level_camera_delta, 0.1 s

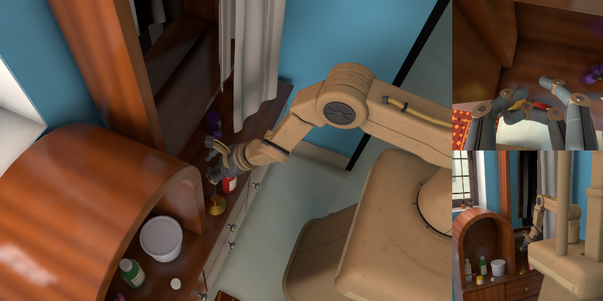R -37 796 446, -60 77 22, 26 -8 96, 0, tips 0 -6 115, 10 21 123, -10 -18 89. Camera 1375, 0 85 53, 100 0 0

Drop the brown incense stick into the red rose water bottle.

R499481500500500500500t500500500i500500500m500500501
